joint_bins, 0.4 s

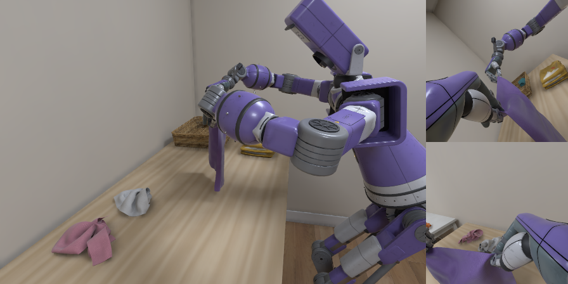R joints 120 54 -78 94 116 -47 30, 572 -86 1122, -18 72 -67, 95 31 7, 0, tips 13 42 124, 18 51 126, 3 48 126, -12 47 122. L joints 110 69 -71 105 139 -46 -62, 515 150 1101, 30 -49 -82, -13 83 -55, 0, tips 13 -45 125, 20 -54 126, 3 -49 125, -13 -47 122. Torso joints 397. Base. Camera 264 1041 1333, 26 -92 -30, -96 -27 -3

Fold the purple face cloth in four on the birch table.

166 129 114 154 71 113 186 0 128 128 128 128 128 128 128 128 128 128 128 128 107 124 128 132 130 153 119 0 128 128 128 128 128 128 128 128 128 128 128 128 128 128 128 128
